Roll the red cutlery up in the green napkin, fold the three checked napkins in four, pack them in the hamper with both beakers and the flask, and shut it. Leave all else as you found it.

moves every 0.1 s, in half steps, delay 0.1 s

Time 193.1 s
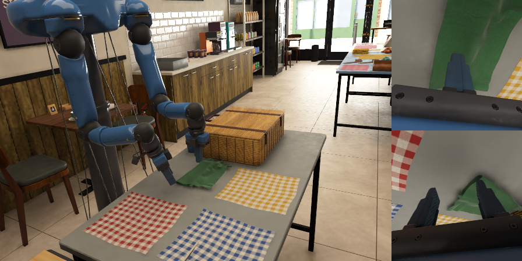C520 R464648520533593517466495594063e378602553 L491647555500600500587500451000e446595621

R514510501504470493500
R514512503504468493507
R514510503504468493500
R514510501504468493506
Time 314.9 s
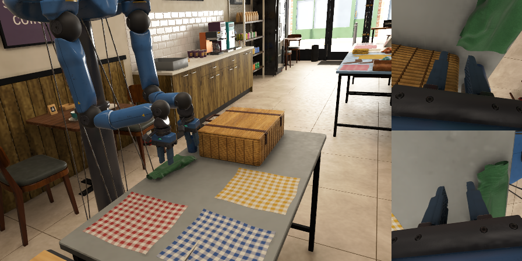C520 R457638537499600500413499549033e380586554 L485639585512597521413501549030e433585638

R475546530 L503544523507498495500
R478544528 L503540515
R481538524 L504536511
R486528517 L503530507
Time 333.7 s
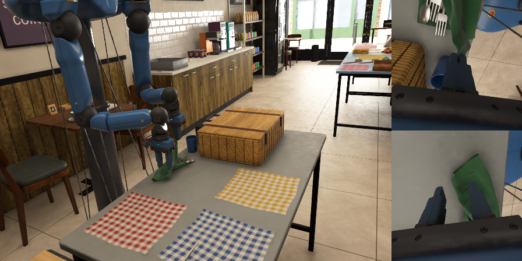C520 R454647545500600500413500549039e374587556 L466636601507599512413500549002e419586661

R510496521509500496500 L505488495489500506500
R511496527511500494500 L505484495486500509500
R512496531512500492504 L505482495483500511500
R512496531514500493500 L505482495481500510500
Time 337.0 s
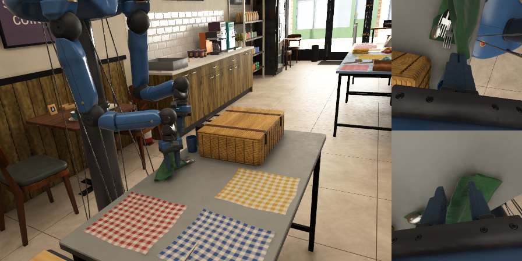C520 R462650550499600500416499446037e383586555 L469627598491598482412501548002e415585659

R500508498500466500497
R500508498500466500500
R502506498500468500500
R502506500500468498500
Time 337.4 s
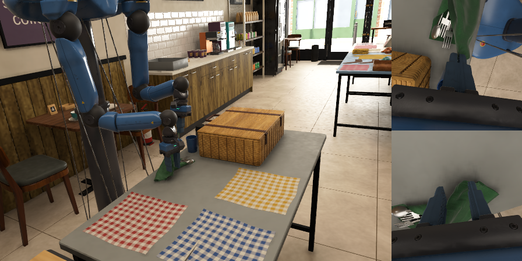C520 R462651549499600500433499426037e383586555 L469627598491598482412501548002e415585659

R502504500500472498500
R502504500500478500500
hold
R500500500
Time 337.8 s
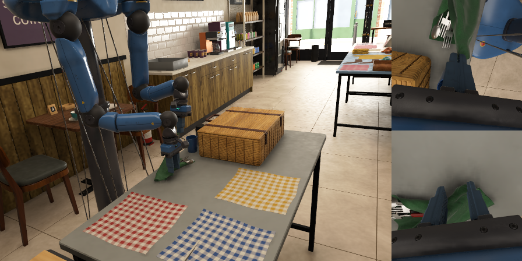C520 R463653549500600500450500413034e383586555 L469627598491598482412501548002e415585659

R500498500500500500500
hold
R500500500500502500500
R500498502502510500500
R499494504504520499503
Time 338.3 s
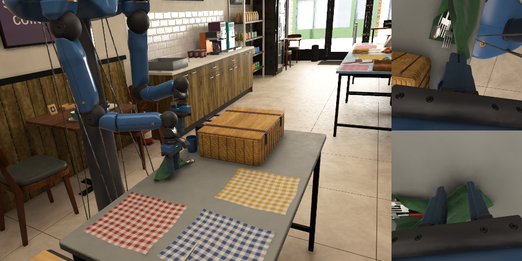C520 R463653549500600501448500414034e384586555 L469627598491598482412501548002e415585659

R499492504504528499500
R499494504504532501500
R499494506504532499500
R501492506506532499500
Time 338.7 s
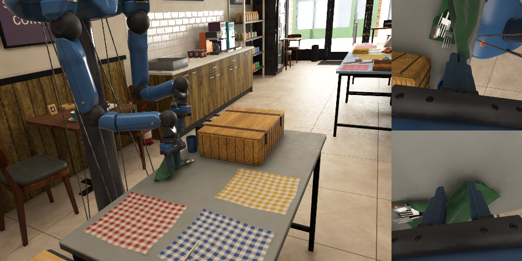C520 R463651550500600503432503426037e383586555 L469627598491598482412501548002e415585659

R499492506506534499500
R501492506504534499503
R499494506504532501500
R499494506506532501500
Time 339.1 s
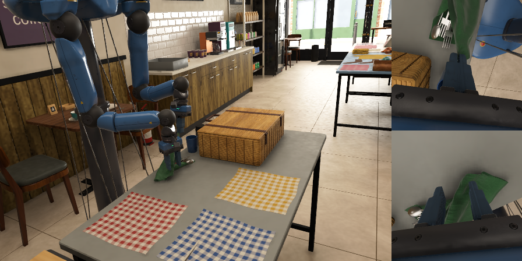C520 R463650552502600507416506446040e382586555 L469627598491598482412501548002e415585659

R501494506506532499500
R501494506506532499500
R501494506506532501500
R499496506506532501500
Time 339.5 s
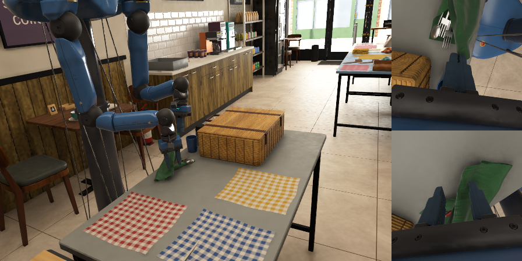C520 R463648553505599511404508472040e380586555 L469627598491598482412501548002e415585659

R498496508506532501500
R498496508508532502500
R501498506508532502500
R499498506507532504500
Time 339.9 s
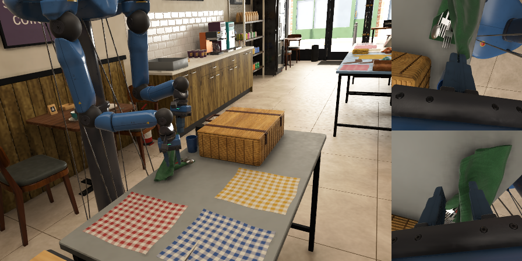C520 R462648554507599515400508494040e379586555 L469627598491598482412501548002e415585659

R498498508507532504500
R499498506507532504500
R501500506507532504500
R500500508508532502500
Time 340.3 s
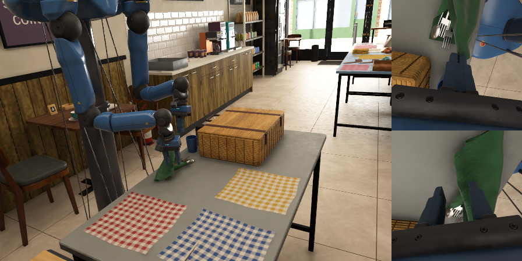C520 R462647556508598519402504519040e378586555 L469627598491598482412501548002e415585659

R498500508508532502500
R501502506508532502500
R501512506505526503500
R499522504503520503500
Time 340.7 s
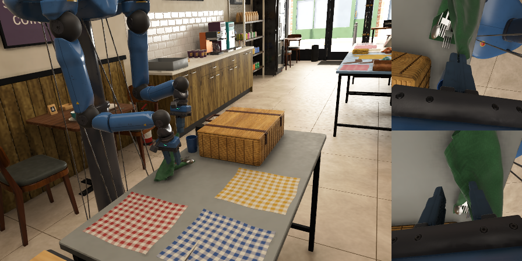C520 R463648557512597522410501543040e377586555 L469627598491598482412501548002e415585659

R500526502504510501500
R498526500
R500524500500500500500
R500520500
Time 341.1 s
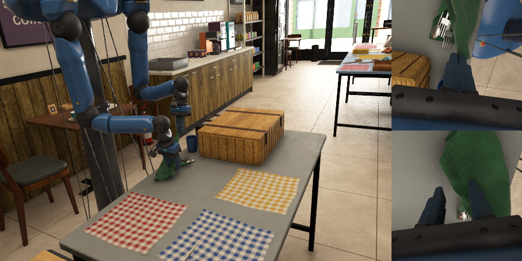C520 R462654558512597523413499549040e377586555 L469627598491598482412501548002e415585659

R500510500
R500502500
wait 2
R498502500500500500492
R498502502500500500482
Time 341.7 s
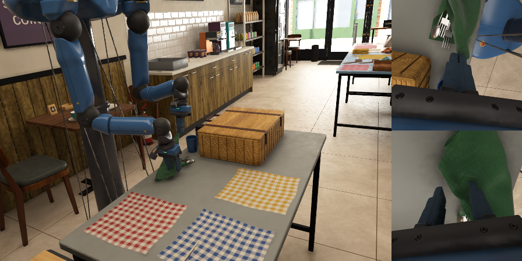C520 R462656558512597523413499549040e377586555 L469627598491598482412501548002e415585659

R498502502
R498502502500500500475
hold
R498500502
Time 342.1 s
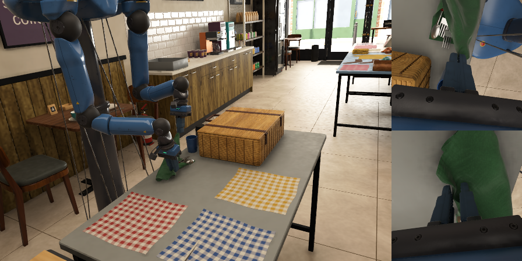C520 R462656558512597523413499549011e377586555 L469627598491598482412501548002e415585659

R498498502500500500494
R500498500500500500494
R500500500500500500495
hold
